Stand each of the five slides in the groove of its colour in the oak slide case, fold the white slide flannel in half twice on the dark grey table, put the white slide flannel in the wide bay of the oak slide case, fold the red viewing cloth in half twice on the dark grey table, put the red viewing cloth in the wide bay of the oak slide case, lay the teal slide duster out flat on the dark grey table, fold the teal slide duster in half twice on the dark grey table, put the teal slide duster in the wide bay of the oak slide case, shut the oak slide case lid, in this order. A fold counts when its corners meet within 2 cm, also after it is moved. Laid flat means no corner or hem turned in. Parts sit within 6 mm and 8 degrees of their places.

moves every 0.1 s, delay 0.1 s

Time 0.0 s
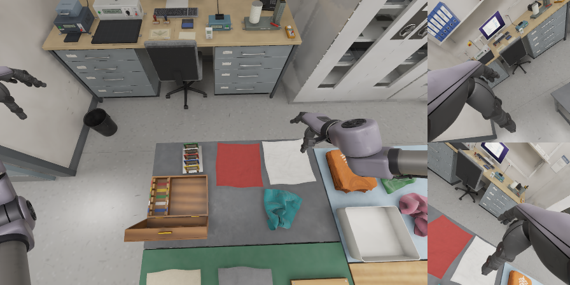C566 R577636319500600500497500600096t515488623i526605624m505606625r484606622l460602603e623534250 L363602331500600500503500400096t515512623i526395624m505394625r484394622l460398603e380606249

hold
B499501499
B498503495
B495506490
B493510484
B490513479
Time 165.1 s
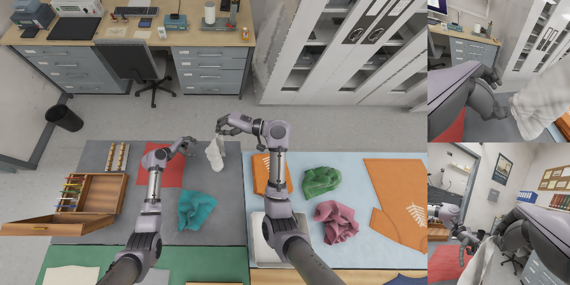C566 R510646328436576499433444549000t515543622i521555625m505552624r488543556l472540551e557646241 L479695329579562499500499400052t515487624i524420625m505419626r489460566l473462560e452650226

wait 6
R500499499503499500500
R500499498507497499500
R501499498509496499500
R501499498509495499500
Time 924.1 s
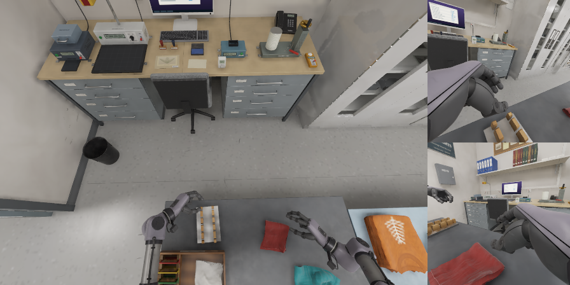C565 R596722240426567512480462590053t517535625i526602626m505604625r489540566l473538560e614630187 L485707264575566496487509401029t515475624i522431625m505432625r489460566l473462560e454646168

R509500499 B501509500
R508500499 B501508500
R506500500 B501507500
R507500499 B501507500
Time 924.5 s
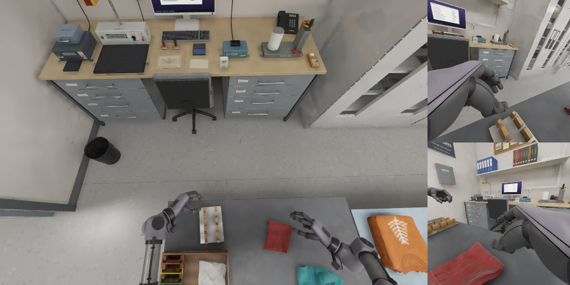C565 R598723238426567513481462591053t517535625i526602626m505604625r489540566l473538560e612631188 L483708264575567495486509401029t515475624i522431625m505432625r489460566l473462560e451647169

R506500499 B501506500
R505500500 B501505501
R505500500500501500500 B500504501
R504500499 B500504500
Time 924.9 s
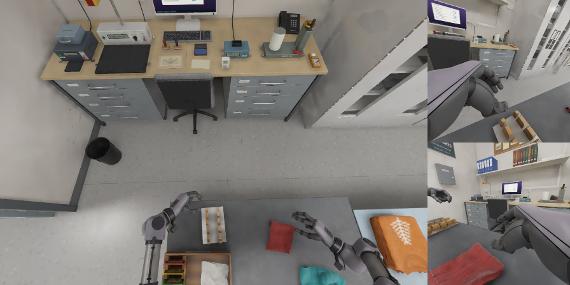C566 R603723238427567513481462591053t517535625i526602626m505604625r489540566l473538560e614632190 L485708264575567495486509401029t515475624i522431625m505432625r489460566l473462560e453647169

R503500499 B500503500
R502500500 B501502500
R502500500 B500501500
hold
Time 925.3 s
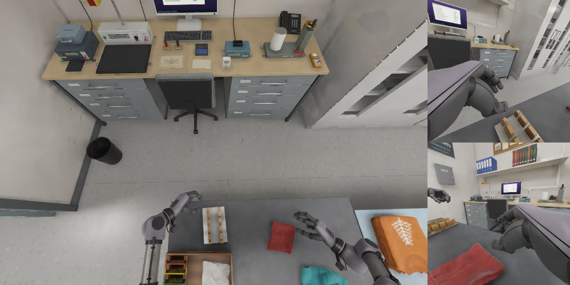C566 R604721240426567513481462591053t517535625i526602626m505604625r489540566l473538560e615631194 L485706266575567496487509401029t515475624i522431625m505432625r489460566l473462560e454645170

hold
hold
R500500501
hold
